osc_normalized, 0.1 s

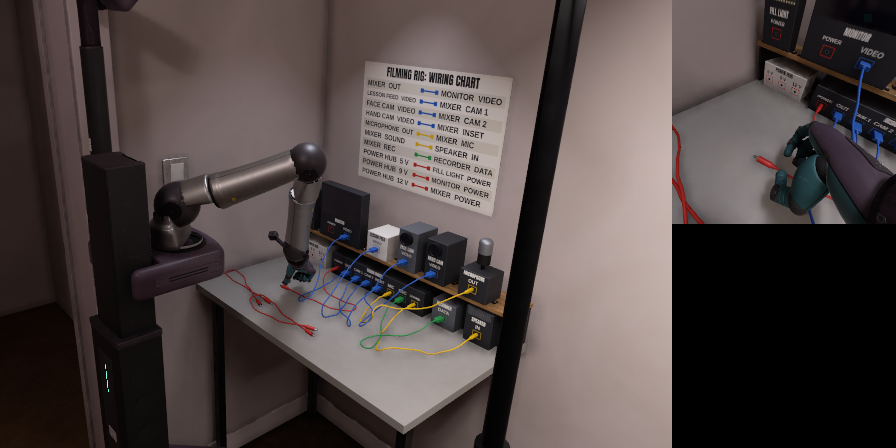R 480 43 38, -10 39 -91, 97 24 0, 11, tips 18 29 107, 18 65 108, 7 44 74, -10 40 66, -21 39 59. Base. Camera -597 -1245 858, 66 67 -34, 72 -69 5

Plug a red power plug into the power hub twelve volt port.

[0.001, 0.038, -0.047, 0.000, 0.001, -0.022, 0.76, 0.000, 0.000, 0.000, 0.000, 0.000, 0.000, 0.000, 0.000, 0.000, 0.000, 0.000, 0.000, 0.000, 0.000, 0.000, 0.000, 0.000, 0.000]
